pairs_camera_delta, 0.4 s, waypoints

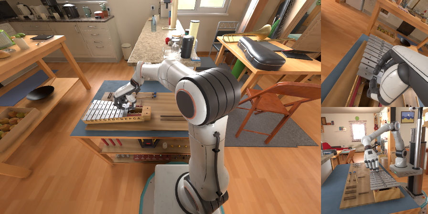R -224 18 705, -2 79 62, -100 -6 4, 6, tips 24 47 155, 26 84 157, 9 64 88, -14 61 80, -31 59 72. Base. Head 0 48. Camera 1349, 0 -67 -74

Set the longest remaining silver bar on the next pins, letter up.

position x=+0 y=+3 z=+4 grip=-6 thumb thumb_x=+2 thumb_y=+13 thumb_z=-6 index index_x=+2 index_y=-10 index_z=-4 middle middle_x=+0 middle_y=+0 middle_z=+0 ring ring_x=+0 ring_y=+0 ring_z=+0 little little_x=+1 little_y=+0 little_z=+0 | base forward=+0 left=+0 turn_left=+0.0 | head pan=+0.1 tilt=+0.1
